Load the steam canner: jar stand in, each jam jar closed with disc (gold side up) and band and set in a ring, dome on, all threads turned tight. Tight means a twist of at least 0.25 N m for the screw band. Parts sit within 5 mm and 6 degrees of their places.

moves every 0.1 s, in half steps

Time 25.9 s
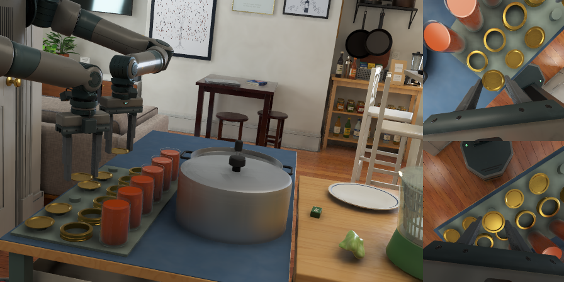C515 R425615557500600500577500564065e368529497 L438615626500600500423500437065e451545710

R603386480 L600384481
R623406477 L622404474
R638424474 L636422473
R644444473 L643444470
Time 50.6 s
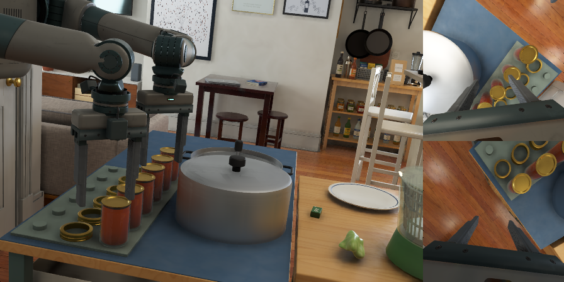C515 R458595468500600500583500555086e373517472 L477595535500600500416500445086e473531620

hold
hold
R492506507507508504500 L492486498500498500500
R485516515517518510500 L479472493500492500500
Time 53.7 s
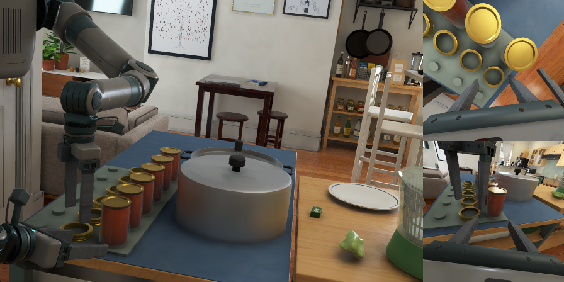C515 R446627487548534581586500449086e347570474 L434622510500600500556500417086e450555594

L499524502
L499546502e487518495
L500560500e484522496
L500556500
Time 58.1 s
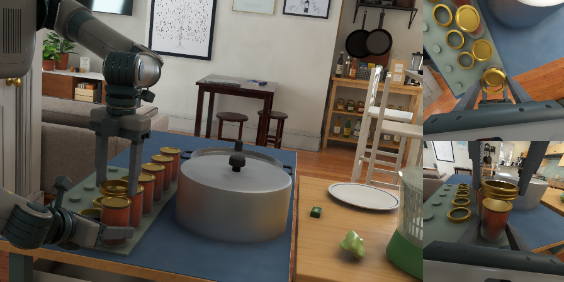C515 R459627509548534581586500449064e350573478 L456604506500600500590500457074e453542591

L499510502
L499520502
L501526503e493508496
L500530504e494510499
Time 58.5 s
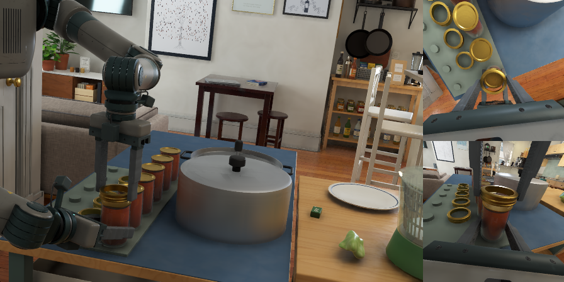C515 R459627509548534581586500449064e350573478 L457607505500600500590500457074e453544591

L500528504e493510496
L498524503e493510496
L498518503498506499500
L498510503498544499500
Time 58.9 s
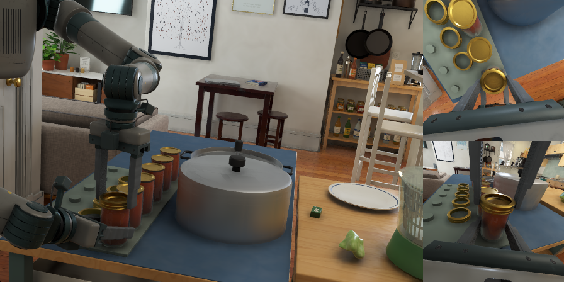C515 R459627509548534581586500449064e350573478 L457611505500600500590500456074e452545591

L499502502500586500500
L499502502500622500500
L499502502500638500500e502480497
L499502502498644499500
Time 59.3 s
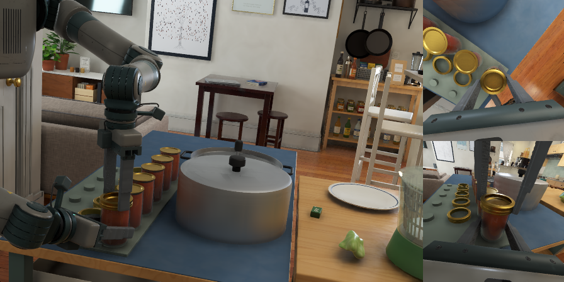C515 R459627509548534581586500449064e350574478 L457611505500600500546500411074e453544591

L499502502500646500500
L499502502500646500500
L499502502500646500500
L499502502499646502500e501486498
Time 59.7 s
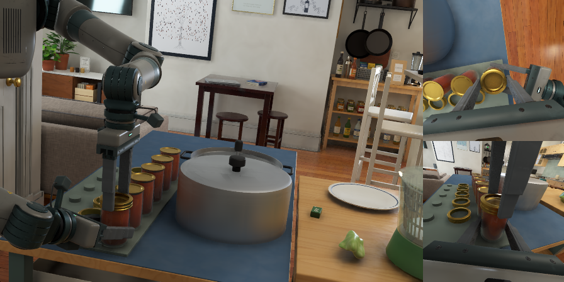C515 R459627509548534581586500449064e350573478 L457611505500600500469501405074e454541591

L499502502499646502500
L499502502499646502500
L499502502498646499500e501486494
L499502502498646499500
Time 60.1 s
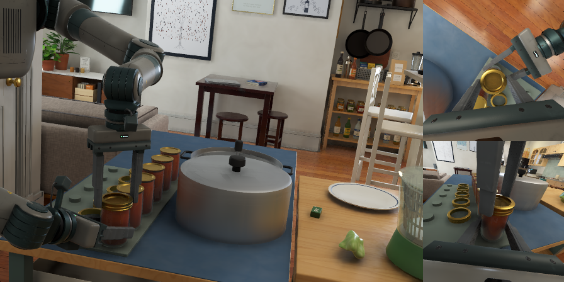C515 R459627509548534581586500449064e350573478 L457611506500600500410500456074e454539591

L499502502498646499500
L499502502499644502500
L499502502500644500500e497490496
L499500502500646500500
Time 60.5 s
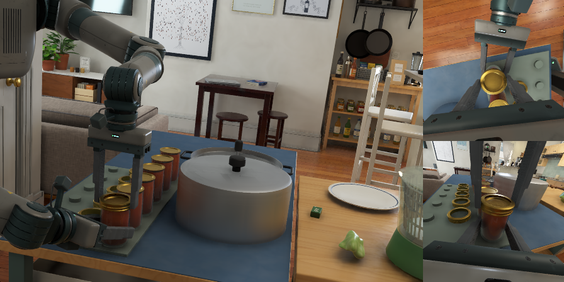C515 R459627509548534581586500449064e350573478 L457612505500600500405500533074e455537591

L499500502500646500500
L499500502499646502500
L499500502499646502500e497490496
L498500503497646501500
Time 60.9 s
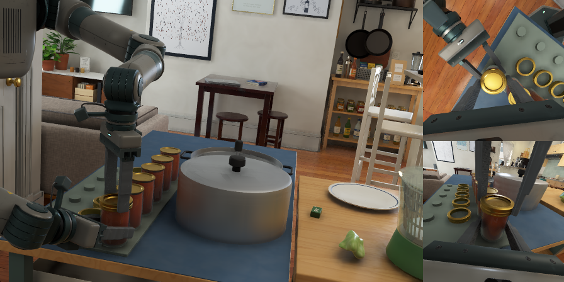C515 R459627509548534581586501449064e350573478 L457612505500600500458500591074e455535590

L498500503498646499500
L498500503500644500500
L499500502500644500500e494492490
L499500502500644500500
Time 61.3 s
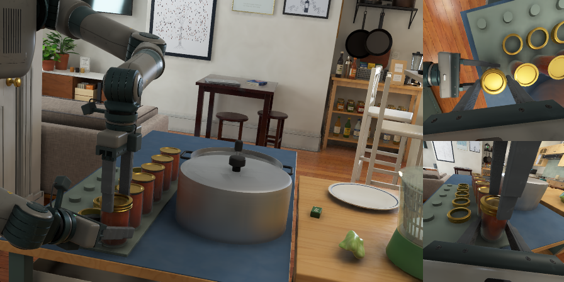C515 R459627509548534581586500449064e350573478 L457612505500600500535500594074e456534590

L499500502500644500500
L498500503498644499500
L498500503498638499500
L498500503500602500500e495496493
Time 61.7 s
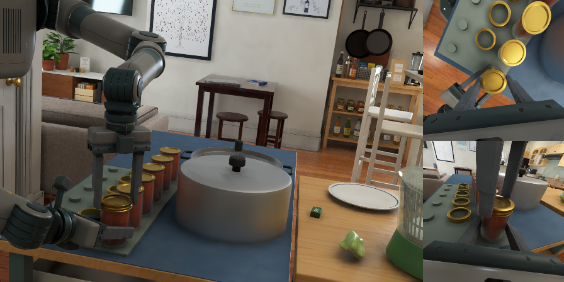C515 R459627509548534581586500449064e350573478 L457612505500600500591500542074e456533590

L499498502500558500500
hold
hold
hold
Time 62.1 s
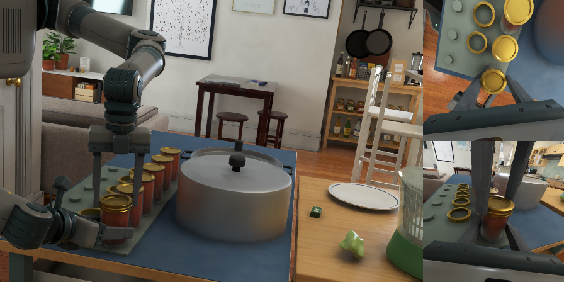C515 R459627509548534581586500449064e350573478 L457612505500600500596500526074e456532590

hold
L498498503498500499510
L498498503498500499508
hold
L500498504500500500500
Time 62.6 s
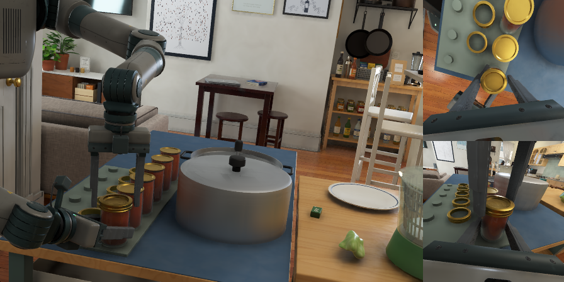C515 R459627509548534581586500449064e350573478 L456612505500600500596500526082e456532590

L500498504500476500500
L500498504500432500500
L498498503500390500500
L498498503500362500500e493508496
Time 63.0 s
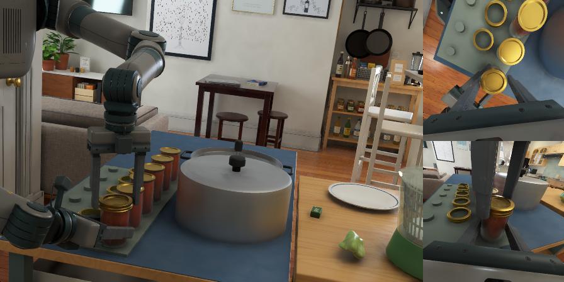C515 R459627509548534581586500449064e350573478 L457612505500600500585500552082e456533590

L499498502500352500500
L500498504500350500500
L500498504500350500500
L500498504500350500500e495508497
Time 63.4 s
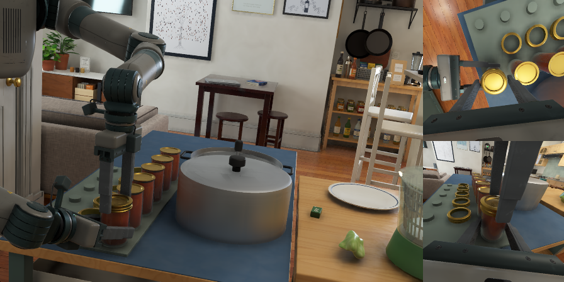C515 R459627509548534581586500449064e350573478 L457612505500600500521500598082e455534590

L498498503500350500500
L501498503500350500500
L498498503500350500500
L498498503500348500500e493510496
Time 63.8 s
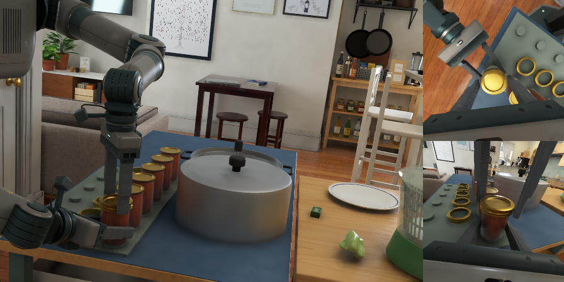C515 R459627509548534581586500449064e350573478 L457613505500600500442500582082e455536591

L498496503500348500500
L500498504500348500500
L500498504500374500500
L498498503500418500500
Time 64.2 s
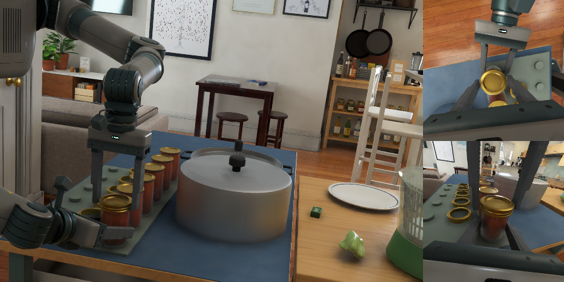C515 R459627509548534581586500449064e350573478 L457612505500600500401500514082e455537591

hold
hold
hold
hold
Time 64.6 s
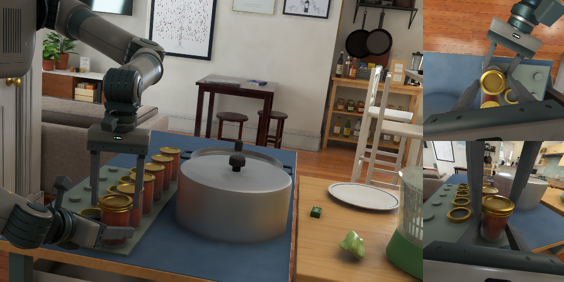C515 R459627509548534581586500449064e350573478 L457612505500600500400500497082e455538591

L500498504500500500486
hold
hold
hold
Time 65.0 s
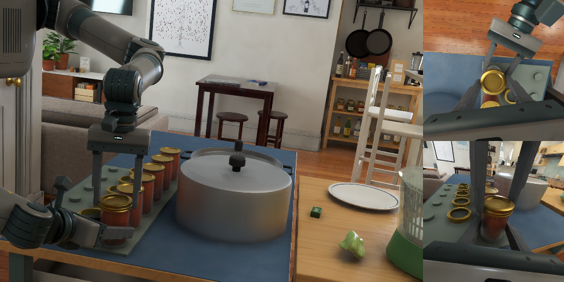C515 R459627509548534581586500449064e350573478 L457612505500600500400500496073e455538591

L498498503500526500500
L498498503500570500500e497490494
L498498503500612500500
L498498503500636500500
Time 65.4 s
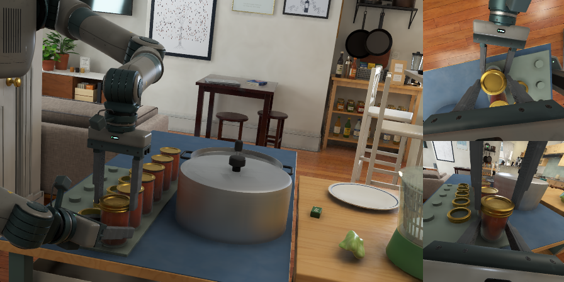C515 R459627509548534581586500449064e350573478 L457613505500600500406500534073e455537591

L498498503500646500500
L500498504498650499500e500492496
L500498504498650499500
L501498503498650499500
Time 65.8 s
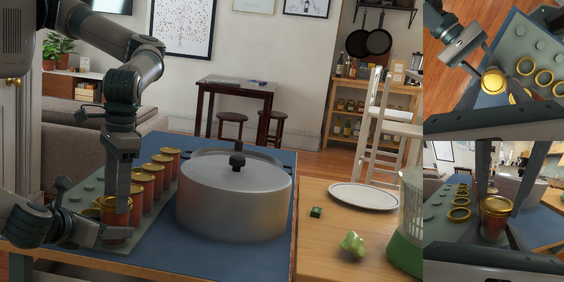C515 R459627509548535581586500449064e350573478 L456613505500600500461500592073e455535591

L501498503500650500500e496492495
L501498503500650500500
L499498502498652499500
L499498502498652499500e498490495
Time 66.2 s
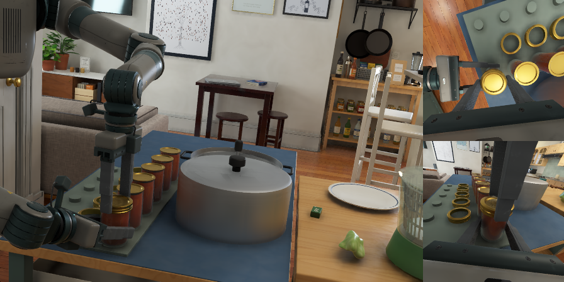C515 R459627509548534581586501449064e350573478 L456613506500600501541499591073e455534590

L499498502498652499500
L499498502497650501500
L499498502497626501500
L498498503500584500500
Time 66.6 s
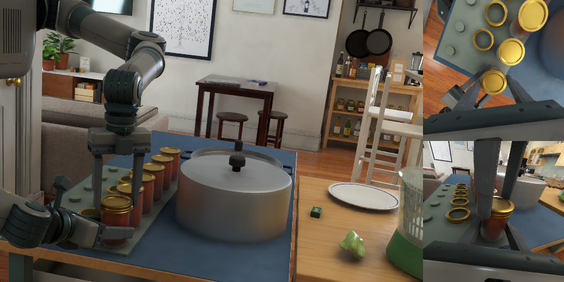C515 R459627509550534580585500447063e348574477 L457613506500600500589500545074e456533590

L499498502500546500500
L499498502499518502504
hold
hold
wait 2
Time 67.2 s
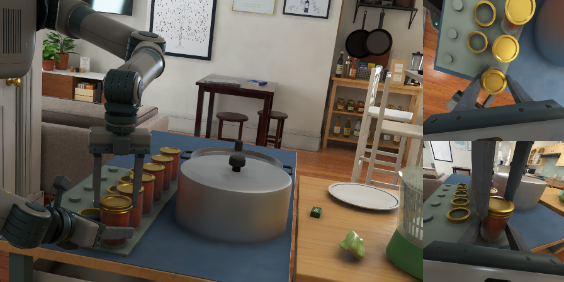C515 R459627509549534580585500448063e349574477 L457613505500600500596500528073e456533590

R498498503500496500522 L498498503500504500490
hold
hold
R498496503
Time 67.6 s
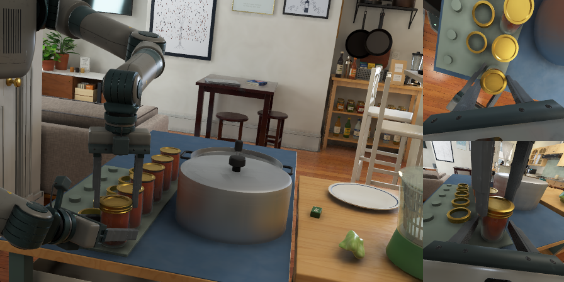C515 R459627509548534581586500449085e350574478 L457613505500600500597500526072e456533590

R498496503
L498494503
L498484503500498500500
L498470503
L499446502500492500500e502468497
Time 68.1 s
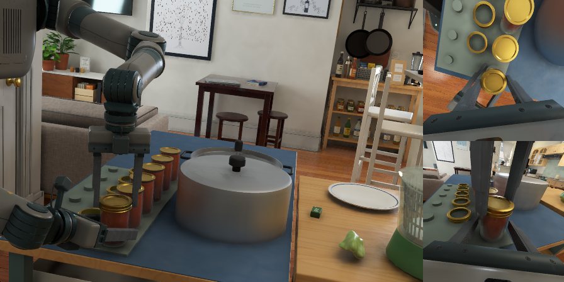C515 R459627509548534581586500449085e350573478 L456612505500600500596500527072e456532590

L500420504500486500500e506456501
L499392506500478500500e509440500
L501374510500470500500e511434501
R495498504 L506364522500460500500e518430517
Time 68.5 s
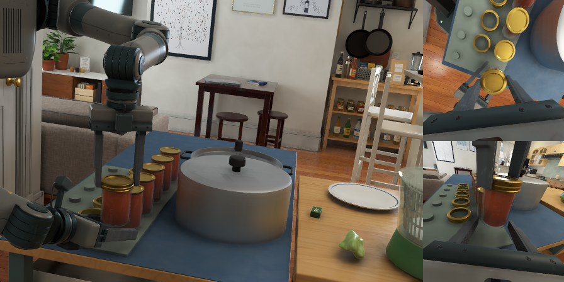C515 R459627509548534581586500449085e350573478 L457598506500600500593500537072e458524591

R491498504 L513364542500448500500e530426533
R478498506 L526374572500438500500
R463498509 L537390601500432500500
R456496510 L548408628500428500500
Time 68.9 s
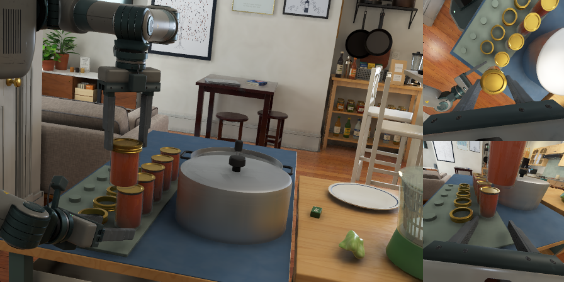C515 R456627509548534581586500449085e347574477 L460578514500600500577500563072e464513600

R457496508 L555428643500426500500e565466633
R468496507 L556444653500426500500e561474637
R481496505 L559456657502426501500e553482647
L560466660501426503500e545486649
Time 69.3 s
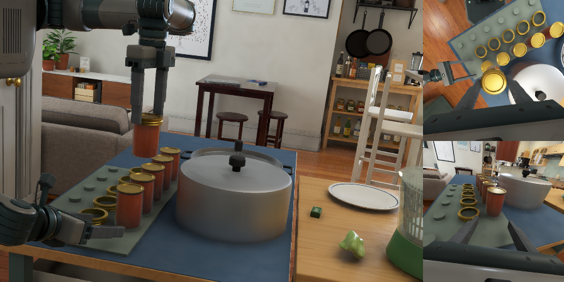C515 R451627510548534581586500449085e340574474 L469568537501600499546500589072e475508622

L561474660501426503500e536492649
R498498503 L561480660502426501500e527492653
L560484662502424501500
L560488662502424501500
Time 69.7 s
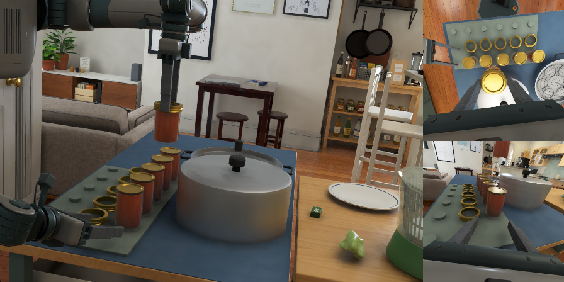C515 R451627510548534581586500449085e340575474 L479565561500600500507500600072e480506647

L560492662500424500500
L561496660500426500500
L560500660500426500500e485506641
L560504660502426501500e477506639
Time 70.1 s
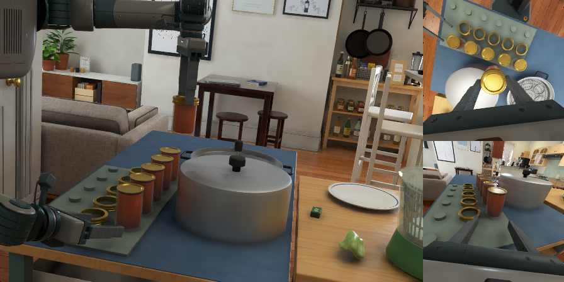C515 R451627510548534581586500449085e340575474 L489565587500600499466501594072e479507672

L558508659502426501500e470506635
L558512659502426501500e465512627
L559516657502426501500e461514618
L557522656502426501500e456518615
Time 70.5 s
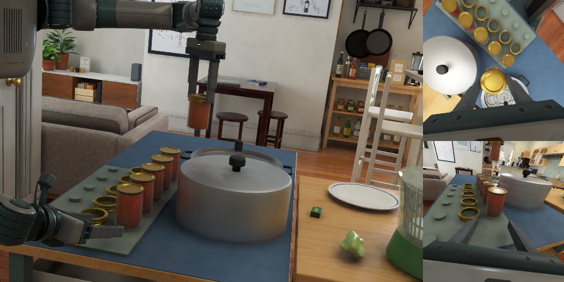C515 R451627510548534581586500449085e340574474 L498567612500600499431500573072e473509694

L556528653501426498500e454520607
L553538647501428498500e454520594
L550550636501430498500e458520579
L540554612502438501500e463516557
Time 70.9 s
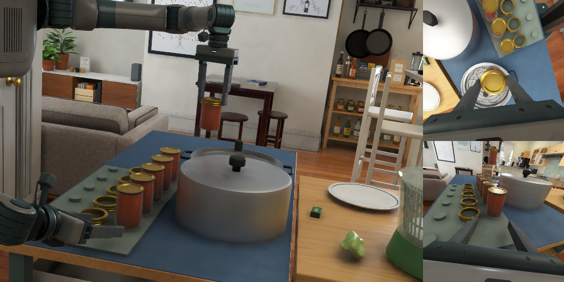C515 R451627510548534581586500449085e340574474 L508573636500600499408500540072e466512711

L528548580502452501500
L517534548501470498500
L506516522501484498500
L500504509
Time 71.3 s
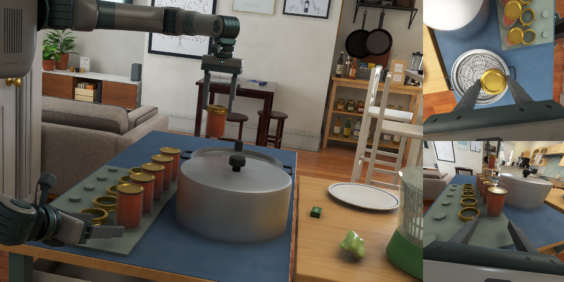C515 R451627510548534581586500449085e340574474 L512581646500600500402500519072e462514716

hold
hold
hold
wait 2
R495498497 L494494494
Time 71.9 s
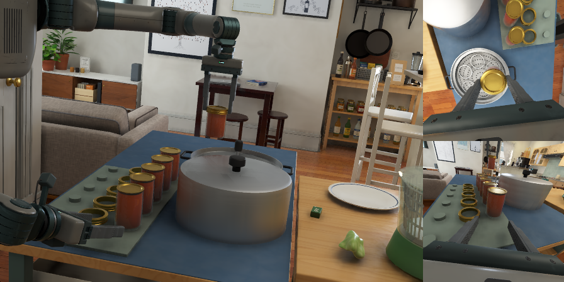C515 R451627510548534581586500449085e340574474 L512581647500600500402500518072e462514717

R494500494
hold
hold
hold
R497496501 L496496500
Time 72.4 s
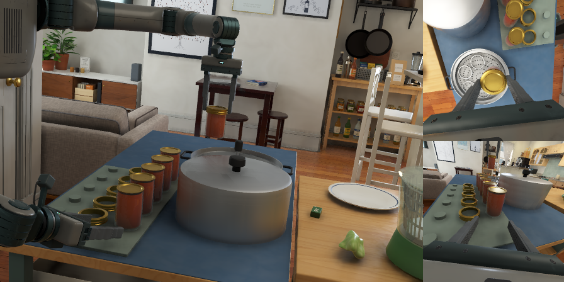C515 R450628510548534581586500449085e340575474 L512581646500600500402500518072e462514716

L496508500
L496526500
L497556498
L497580498
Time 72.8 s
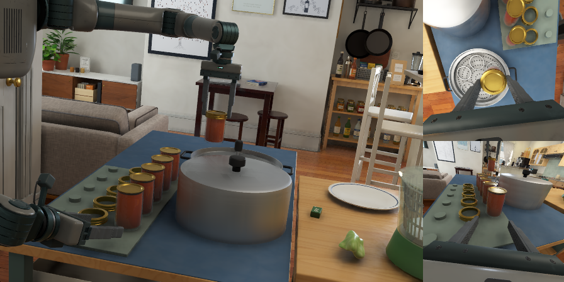C515 R450627510548534581586500449085e340574474 L512587646500600500402500518072e462515716

L498600499
L497604501
L497594501
L496576500
